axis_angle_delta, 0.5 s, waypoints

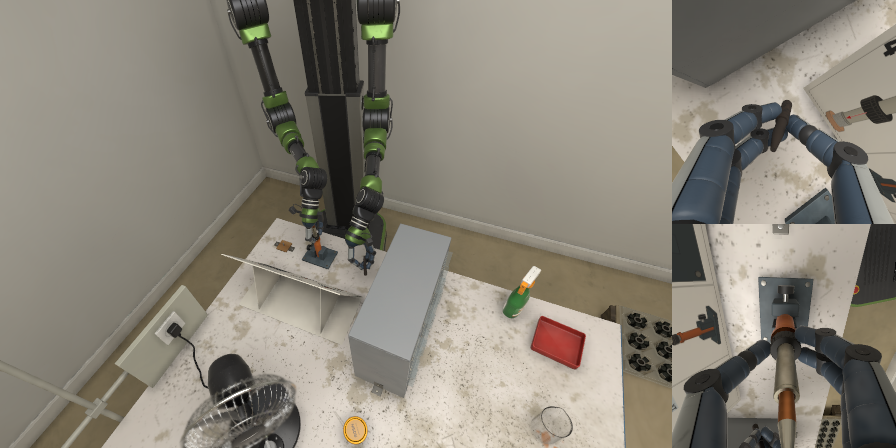R 540 41 916, 0 -1 -100, -99 12 0, 23, tips 0 -21 145, 12 19 147, -12 20 146. L 624 237 884, 40 21 -89, 62 -78 9, 0, tips 0 9 146, 12 -11 147, -12 -3 144. Base. Camera 1327 387 1915, -64 -21 -74, -20 97 -10

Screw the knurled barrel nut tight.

right position: 0.0 0.0 0.0; rotation: 0.04 -0.01 -1.00 15.3; gripper: 0.6; thumb: 0.0 0.6 -0.2; index: 0.0 -0.6 -0.2; middle: 0.0 -0.5 -0.2
left position: 0.0 0.0 0.0; thumb: 0.0 -0.6 -0.2; index: 0.0 1.2 -0.5; middle: 0.0 0.0 0.0
base: 0.0 0.0 0.0
